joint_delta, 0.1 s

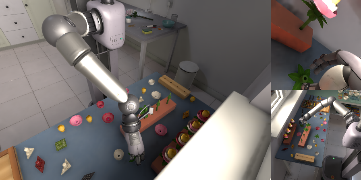R joints 114 37 29 84 -111 -37 90, 606 -271 33, -1 0 -100, 90 -45 -1, 29, tips 12 18 105, 20 60 106, 5 60 105, -8 34 55. Torso joints 704. Base. Camera 723 -423 549, -51 50 -70, 66 75 6

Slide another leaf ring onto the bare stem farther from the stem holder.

R499500500501495500505500t500500500i500500500m500500501r500500500 B500500500
